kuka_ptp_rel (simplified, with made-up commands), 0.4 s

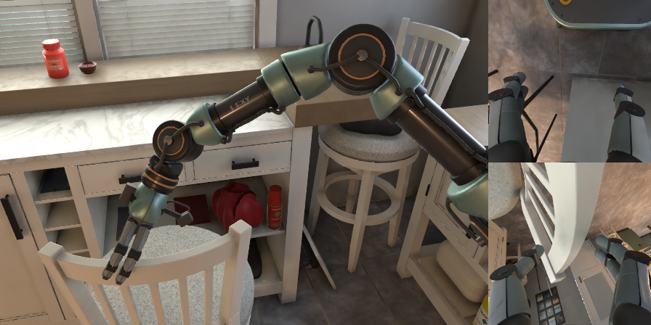R joints -38 142 80 4 33 61, 661 -426 1160, 55 28 -79, 0 94 33, 79, tips 0 -49 146, 12 47 147, -12 47 147. L joints -37 6 75 1 -33 2, 100 302 533, 10 7 -99, -99 3 -10, 126, tips 0 75 146, 12 -74 147, -12 -74 147. Torso joints 754. Camera 555 131 1712, -17 -81 -56, -98 21 0

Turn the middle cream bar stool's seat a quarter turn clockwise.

R: PTP_REL {A1 14.90, A2 -6.63, A3 5.33, A4 -18.81, A5 6.84, A6 13.82}
R: GRIP(126.1)
R: SET_thumb({thumb_x 0.0, thumb_y -16.8, thumb_z -0.6})
R: SET_index({index_x 0.0, index_y 16.4, index_z -0.5})
R: SET_middle({middle_x 0.0, middle_y 16.1, middle_z -0.2})
L: PTP_REL {A1 0.04, A2 0.00, A3 0.02, A4 -0.01, A5 -0.10, A6 0.00}
